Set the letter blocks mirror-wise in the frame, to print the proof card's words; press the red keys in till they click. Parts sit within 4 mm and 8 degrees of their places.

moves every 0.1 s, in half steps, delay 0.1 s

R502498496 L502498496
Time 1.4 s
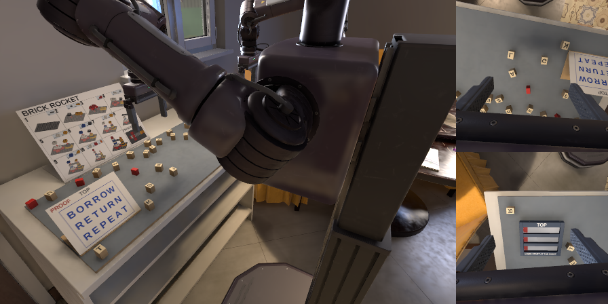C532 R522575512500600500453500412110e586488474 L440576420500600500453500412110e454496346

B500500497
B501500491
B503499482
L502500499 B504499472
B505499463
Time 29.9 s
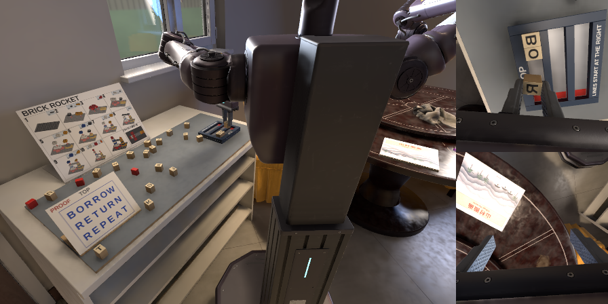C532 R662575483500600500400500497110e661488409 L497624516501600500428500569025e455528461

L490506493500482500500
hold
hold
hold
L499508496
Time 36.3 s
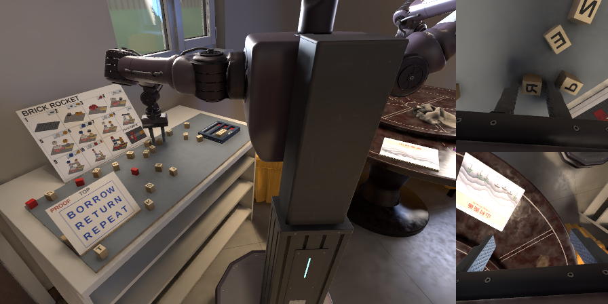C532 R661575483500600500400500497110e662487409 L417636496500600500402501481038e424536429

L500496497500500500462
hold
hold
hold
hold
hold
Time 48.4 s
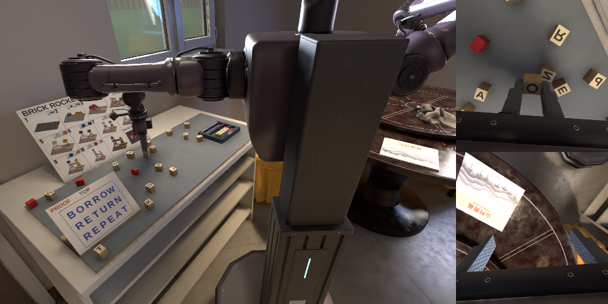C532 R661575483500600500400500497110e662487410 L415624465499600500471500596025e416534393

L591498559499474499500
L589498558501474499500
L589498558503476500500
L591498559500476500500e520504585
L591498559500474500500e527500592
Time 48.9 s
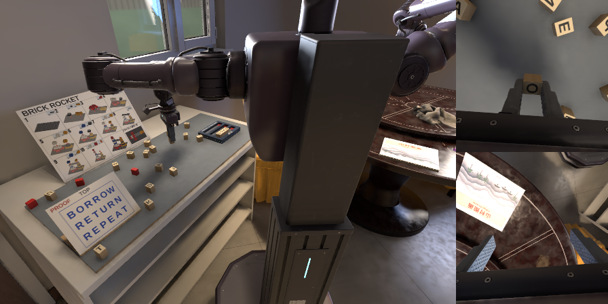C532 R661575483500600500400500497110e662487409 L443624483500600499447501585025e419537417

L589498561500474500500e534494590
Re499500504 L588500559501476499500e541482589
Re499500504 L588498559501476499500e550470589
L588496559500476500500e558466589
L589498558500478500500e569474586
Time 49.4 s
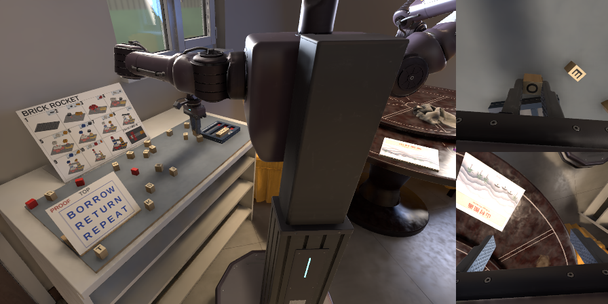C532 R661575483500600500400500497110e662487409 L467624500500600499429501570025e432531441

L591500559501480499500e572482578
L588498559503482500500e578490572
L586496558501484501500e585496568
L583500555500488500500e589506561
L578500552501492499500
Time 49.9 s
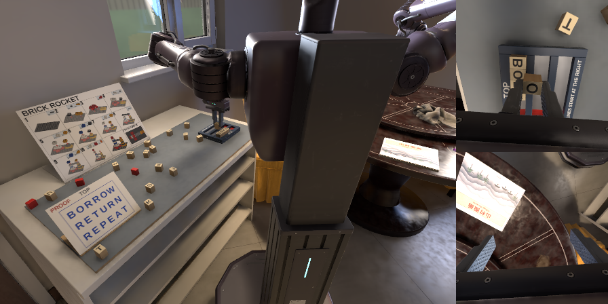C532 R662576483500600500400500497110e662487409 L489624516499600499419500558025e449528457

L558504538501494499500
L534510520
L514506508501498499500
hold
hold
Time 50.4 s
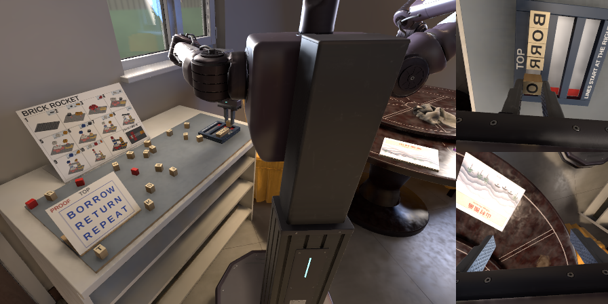C532 R662575483500600500400500497110e662487409 L501625524500600500416500555025e463531465

hold
hold
hold
L497500497
L494500497
hold
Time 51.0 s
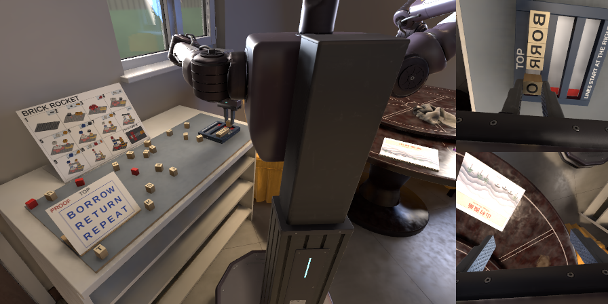C532 R662575483500600500400500497110e662487409 L501625523500600500417501555025e463531465

hold
hold
L500506497
L499516496500500503500
L497520494
L499518496500500500500
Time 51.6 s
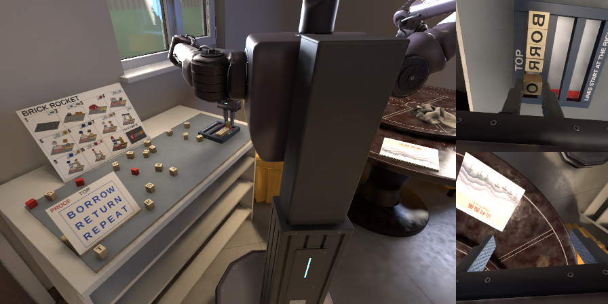C532 R662575483500600500400500497110e662487409 L501628523499600499417500555025e463532465

L497512497
L497508497
L496504499
L496502499
L497504497
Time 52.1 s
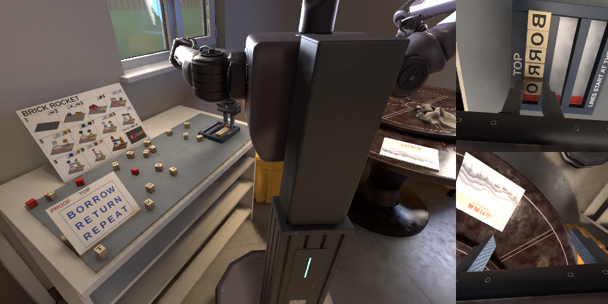C532 R662575483500600500400500497110e662487409 L500631523499600499417500555025e463534465

L497510494
L496512493
L496510493
hold
hold
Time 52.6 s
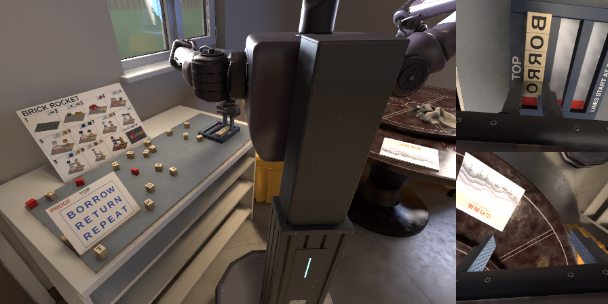C532 R662575483500600500400500497110e662487409 L500633522499600500417500555025e463535465

hold
hold
L499500496500500500510
L499500496500500500506
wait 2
L499498499
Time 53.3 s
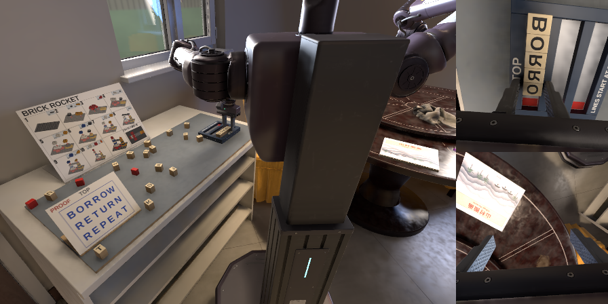C532 R662575483500600500400500497110e662487409 L500634522499600500417500555031e463535465

hold
L499490499
L499474499
L496468496
L490474493
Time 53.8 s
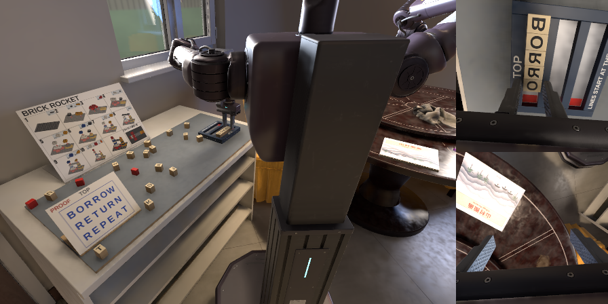C532 R662575483500600500400500497110e662487409 L500630522499600500417500555031e462534465

L473484482500502500507
L453492468e455488477
L433498453e436488465
L419500445499502499500e429490455
L414500442500504500500
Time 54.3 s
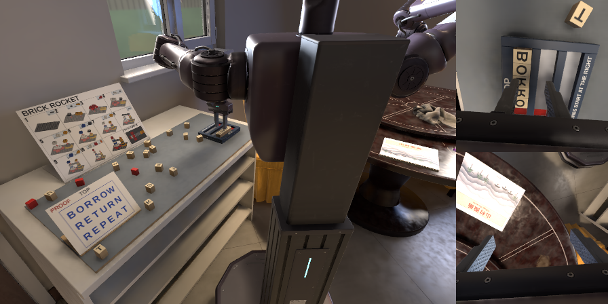C532 R662575483500600500400500497110e662487409 L486627513500600500417500556038e447529456

L414500439500506500500
L414498442500506500500
L415500441500506500500
L415500441500508500500
L412498441500508500500
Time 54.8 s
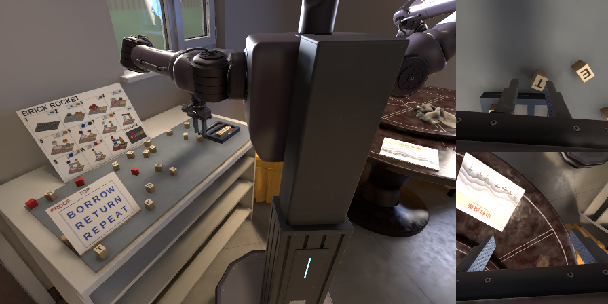C532 R662575483500600500400500497110e662487409 L464627498500600500421500561038e432529441

L412498441499510501500e459496428
L415500441499510501500
L417500442500510500500
L415498441500510500500
L414498439499510501500
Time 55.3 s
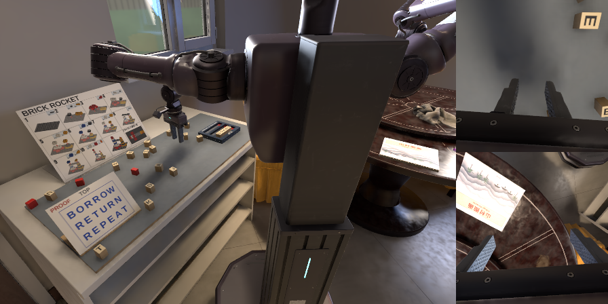C532 R661575483500600500400500497110e661487409 L438627481500600500427500569038e419532415

L414500442500510500500
L415500444500510500500
L415498441499508501500
L415498441499506501500
L417500442500506500500
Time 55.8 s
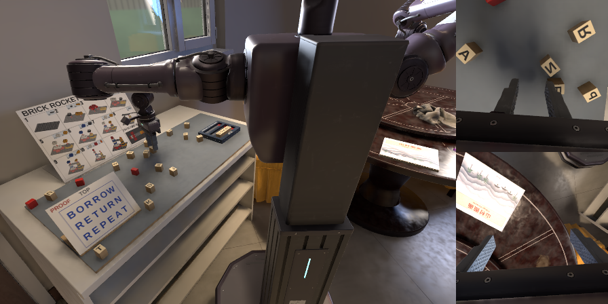C532 R661575483500600500400500497110e661487409 L414627465500600500433500574038e416537395

L415500441500506500500
L415498441500506500500
L418500444
L424502446500502503500e501490479
L438506455500502503500
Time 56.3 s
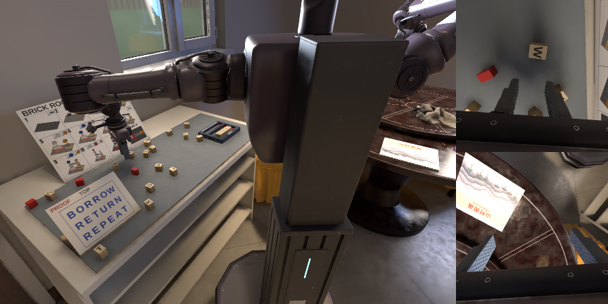C532 R661575483500600500400500497110e661487409 L393628451500600500436500577038e417539385

L458514469
L477514483500502500500
hold
hold
hold
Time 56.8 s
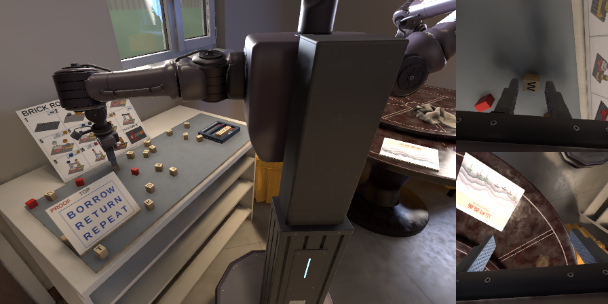C532 R661575483500600500400500497110e661487410 L385631445500600500438500578038e417537384

hold
L501498499
hold
L503498500
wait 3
L503510497
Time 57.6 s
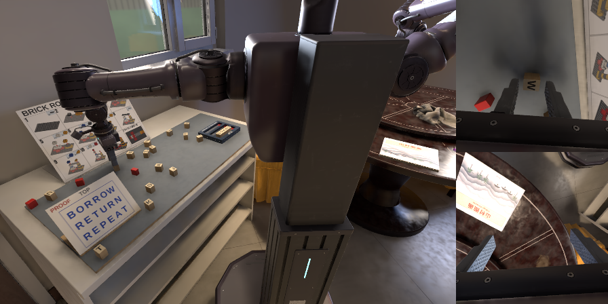C532 R661575483500600500400500497110e661487410 L385631445500600500437500578038e417537384

L503522497
L501522499500502500500
L501516499
L501510499
L501502499
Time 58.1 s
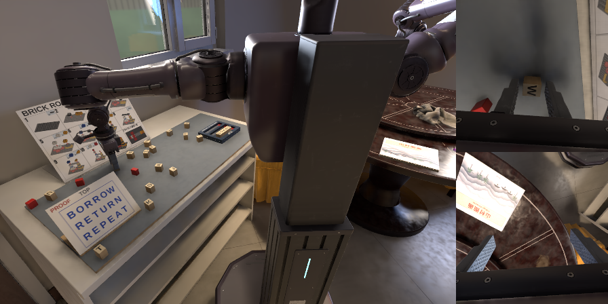C532 R661575483500600500400500497110e661487410 L385635445500600499438500579038e417537385

hold
L501496499501500501462
L501498499
hold
hold
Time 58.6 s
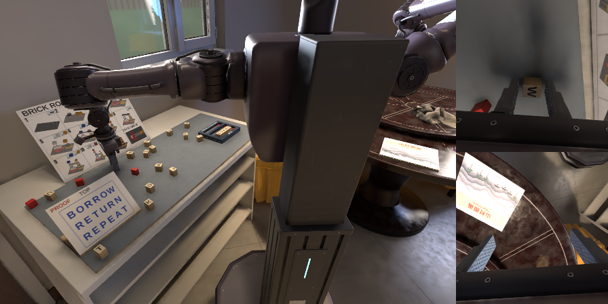C532 R661575483500600500400500497110e661487410 L385636445499600500438500579038e417537385

hold
hold
hold
hold
L501480499
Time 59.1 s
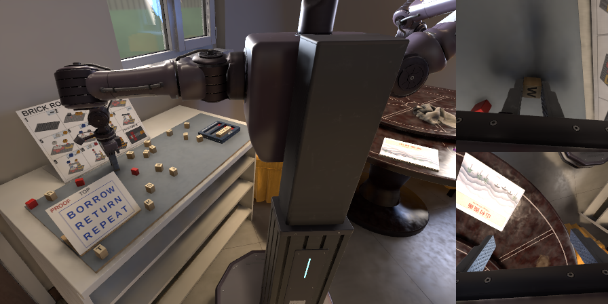C532 R661575483500600500400500497110e661487410 L385636445499600500438500579025e417537385

L501462499
L506448500500502500500
L511442506500506500500
L530458518500518500500e497490503
L552482535499532499500e497486517
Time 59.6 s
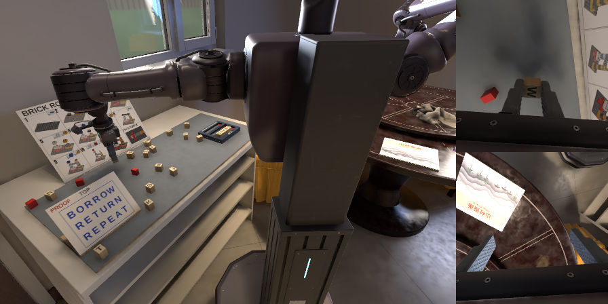C532 R661575483500600500400500497110e661487410 L387624446499600500441499581025e417537382

L574496548499546499500
L585498556500556500500
L589498561501560499500
L592498561501562499500
L591498559500562500500
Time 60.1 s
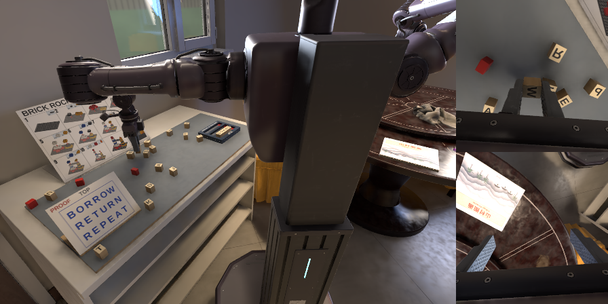C532 R661575483500600500400500497110e661487410 L408624461500600500487500599025e416535390

L589500558500562500500
L589500561501562499500
L589498561501562499500e507496575
L588498559500560500500e511492582
L589498561500560500500e520492582
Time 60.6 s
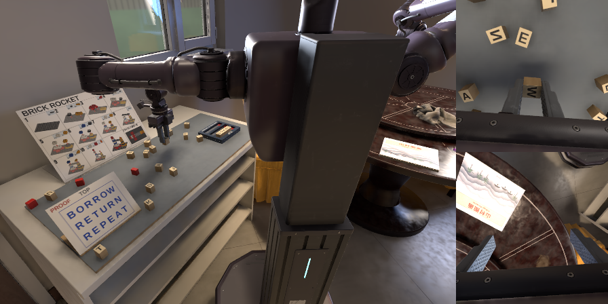C532 R661575483500600500400500497110e662487409 L433624478500600500545500589025e417535407

L591498559500562500500
L589496561501562499500
Re500500503 L588498559501562499500e540488588
L589500558500562500500e547476589
L588498559501560501500e555476586
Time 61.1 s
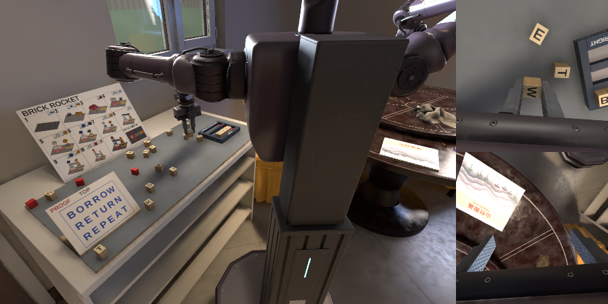C532 R661575483500600500400500497110e662487409 L460624497500600500590500543025e428531435

L589498561501560499500e562488582
L588498559501562499500e569494578
L588498559501562499500
L588498559500562500500
L588498559500560500500
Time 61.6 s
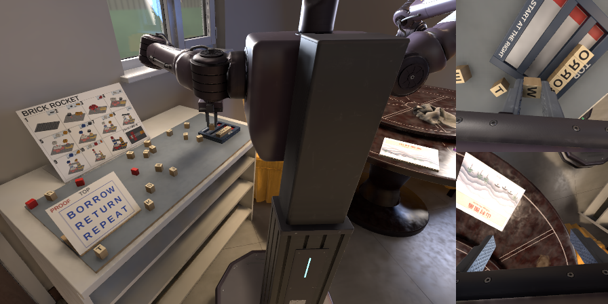C532 R662575483500600500400500497110e662487409 L485624514500600500599500485025e447529456

L585498556501558499500
L576500551503552500500
L557504537503538500500
L534508523501522499500
L513506510500510500500
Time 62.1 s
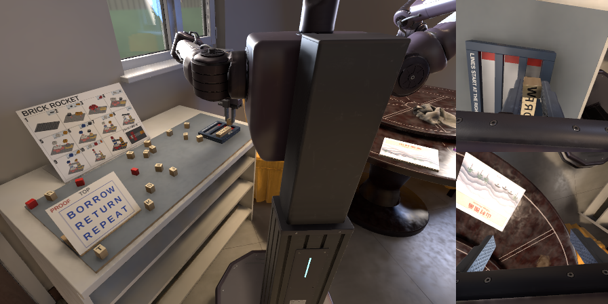C532 R662575483500600500400500497110e662487409 L503625527500600500584500446025e467529467

L501502501
hold
hold
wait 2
L496498496
hold
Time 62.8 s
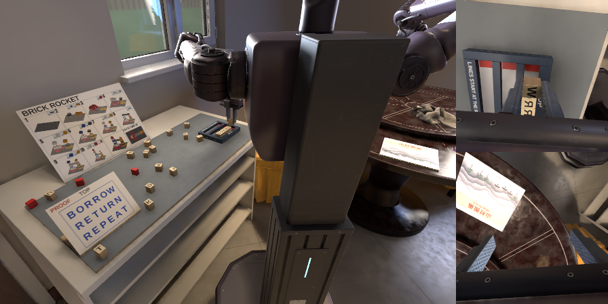C532 R662575483500600500400500497110e662487409 L504625527500600500583500445025e468530467

L496498496
hold
hold
L499500499
L499504499
L499514499
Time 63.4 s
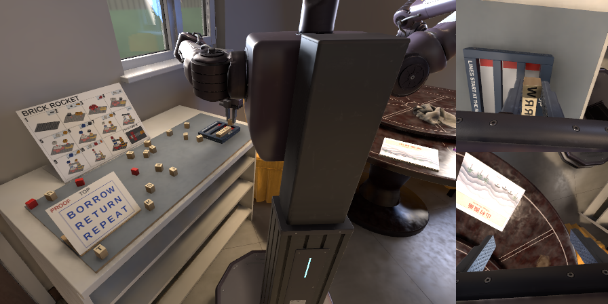C532 R662575483500600500400500497110e662487409 L503625527500600500583500445025e468530467

L500518497
L500520497
L497516497
L497510497
L497504497
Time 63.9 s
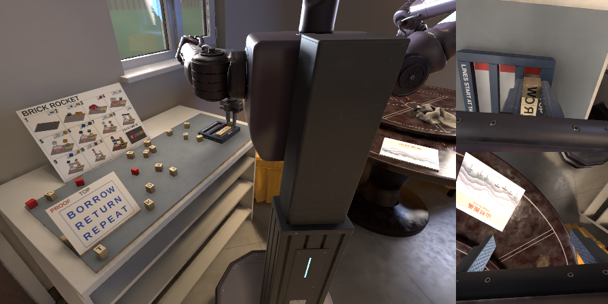C532 R662575483500600500400500497110e662487409 L503630527500600500583500445025e469532467

L496502499501502499500
L496504499
L496508496500500500500
L496510493
L496510493
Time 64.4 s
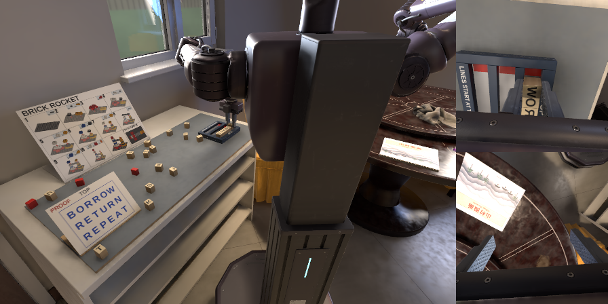C532 R662575483500600500400500497110e662487409 L503632527500600500583500444025e469533467

L497508494
hold
hold
L497500497500500500510
L497500497500500500506
hold
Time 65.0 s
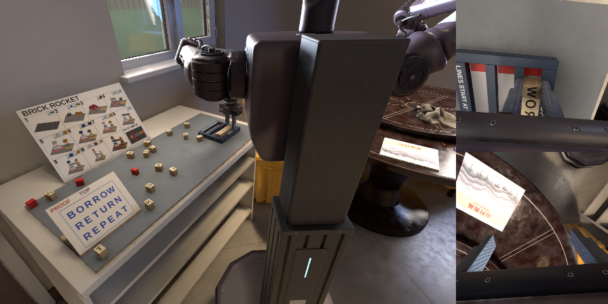C532 R662575483500600500400500497110e662487409 L503633527500600500583500444025e468534467

hold
hold
L500498497
L500488497
L500474497
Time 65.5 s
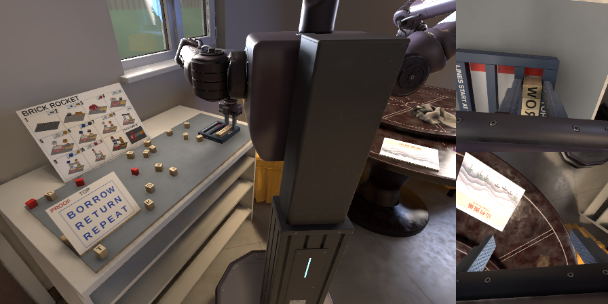C532 R662575483500600500400500497110e662487409 L503633526500600500583500444031e468534467

L496468496
L489476492
L469484483500498500507
L442494468
L422498456499496499500
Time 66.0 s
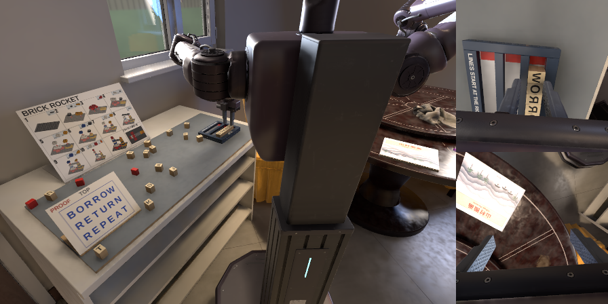C532 R662575483500600500400500497110e662487409 L496628523500600500584500445031e460530464

L408498451500494500500e422488456
L401498446500492500500e425488451
L402500445500490500500e428494445
L404500446500490500500e432500441
L404500446500488500500e439500439
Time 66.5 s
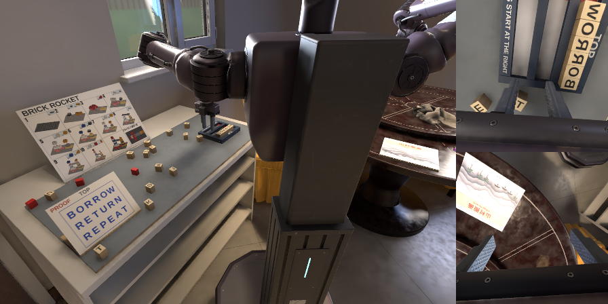C532 R662575483500600500400500497110e662487409 L470627509500600501588500452038e438528448

L402498445499486499500e448500439
L402500445499486499500e452502435
L404500446500484500500
L404498446500484500500
L404498446499484501500
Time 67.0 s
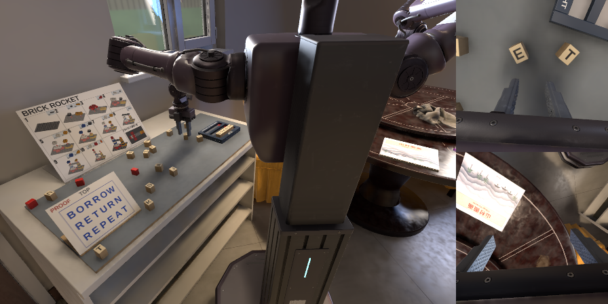C532 R661575483500600500400500497110e662487409 L443627494501600500594499465038e424529428

L402500448499484501500
L404498449500486500500
L404498446500488500500
L402498445501490501500
L404498446501492501500
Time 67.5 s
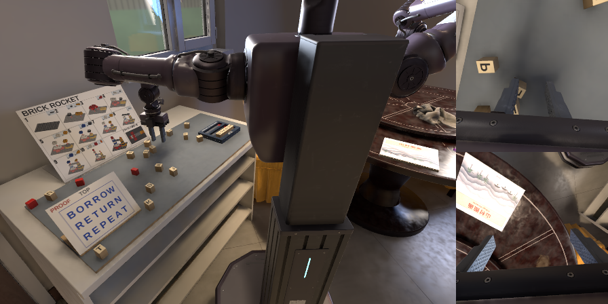C532 R661575483500600500400500497110e662487409 L419628481501600500597499476038e419532414

L408500448499494501500
L411504451499494501500
L425508459
L449514472500498500500
L473512482500498500500
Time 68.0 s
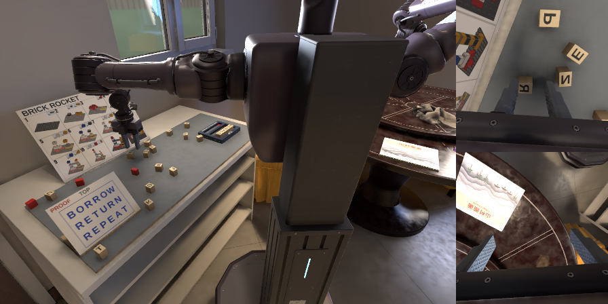C532 R661575483500600500400500497110e662487409 L395629469501600500598499481038e417535403

L492506492
hold
hold
hold
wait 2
L506496500
